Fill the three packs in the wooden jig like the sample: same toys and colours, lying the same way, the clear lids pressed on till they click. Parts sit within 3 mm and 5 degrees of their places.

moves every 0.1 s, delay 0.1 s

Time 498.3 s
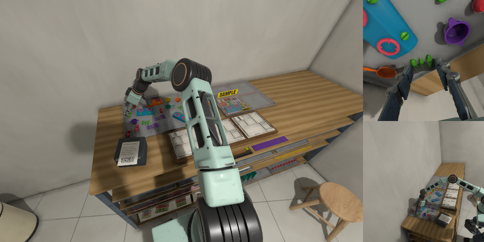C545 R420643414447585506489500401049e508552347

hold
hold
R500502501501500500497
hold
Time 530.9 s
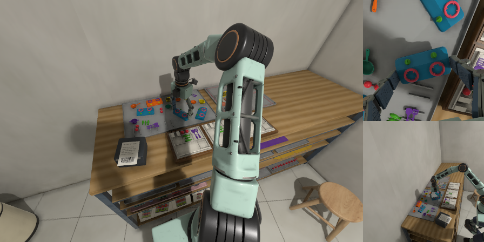C545 R501634402500600501568501427106e534525327

R503497467500535500500
R504499468499536500500
R504500471499536500500
R504500471499536500500
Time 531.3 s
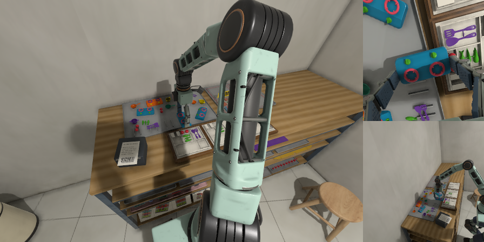C545 R503632390500600501528501404106e531517319

R504499470499536500500
R504500471500536501500
R503500472500536501500
R504500470499536500500
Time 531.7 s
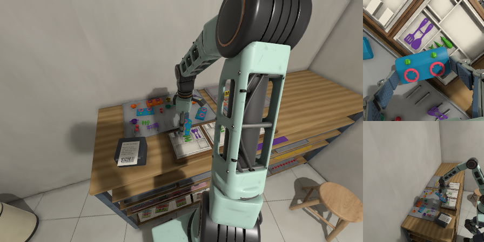C545 R505633377500600501473501404106e527511308

R504500469499536500500
R504500468500536500500
R504500467499534500500
R504501468499532500500
